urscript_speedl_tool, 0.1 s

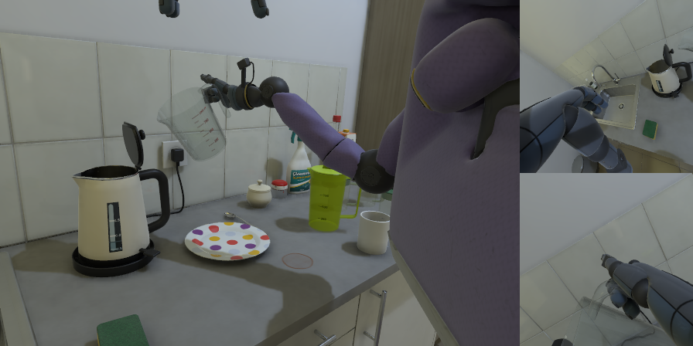R -155 56 886, -94 29 -16, -19 -8 98, 0, tips 59 81 67, 26 20 53, 7 20 53. L -54 -78 421, 0 100 0, 100 0 -8, 83, tips 17 11 104, 26 -92 107, 7 -92 107. Camera 429, 1 26 97, 100 -5 0

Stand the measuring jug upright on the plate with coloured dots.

speedl(in_tool([-0.186, -0.010, -0.086, 0.02, 0.60, 0.33]), a=5) # right
rq_move(255) # right
set_thumb([0.000, 0.000, 0.000]) # right
set_index([0.000, 0.000, 0.000]) # right
set_middle([0.000, 0.000, 0.000]) # right
speedl(in_tool([0.000, 0.000, 0.000, 0.00, 0.00, 0.00]), a=5) # left
rq_move(0) # left
set_thumb([0.000, 0.000, 0.000]) # left
set_index([0.000, 0.000, 0.000]) # left
set_middle([0.000, 0.000, 0.000]) # left
